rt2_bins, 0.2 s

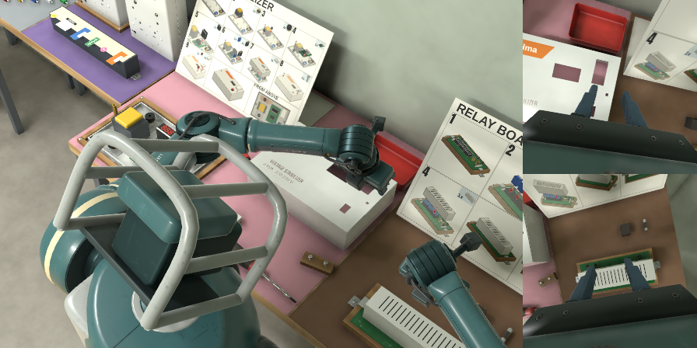R 446 -221 172, 42 0 -91, 1 -100 0, 51. L 602 30 137, 42 -1 -91, 0 -100 1, 44. Base. Camera -223 -396 1214, 48 44 -76, 67 -74 0

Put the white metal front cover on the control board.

0 128 128 128 128 128 128 136 130 128 125 128 128 128 153 128 128 128
